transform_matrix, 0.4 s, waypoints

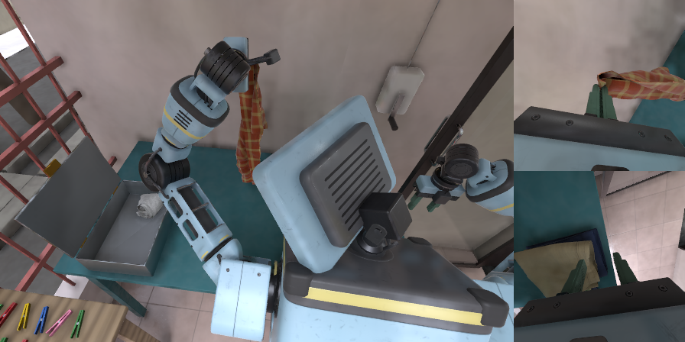R 428 -264 903, 0 0 -100, 2 -100 0, 49. L 533 323 1273, 93 0 -37, -37 -6 -93, 2. Base. Camera -107 202 1569, 67 8 -74, 14 -99 2
right matrix: 1.000 0.015 0.004 0.428 0.015 -1.000 0.005 -0.264 0.004 -0.005 -1.000 0.903; gripper: 0.049
left matrix: 0.027 -0.366 0.930 0.533 -0.998 -0.063 0.004 0.323 0.058 -0.928 -0.367 1.273; gripper: 0.002
base: 0.000 0.000 0.000

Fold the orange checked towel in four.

right matrix: 1.000 0.016 0.003 0.429 0.016 -1.000 0.018 -0.264 0.004 -0.018 -1.000 0.903
left matrix: 0.007 -0.334 0.943 0.529 -0.999 -0.034 -0.005 0.312 0.033 -0.942 -0.334 1.286; gripper: 0.000
base: -0.001 0.001 0.000
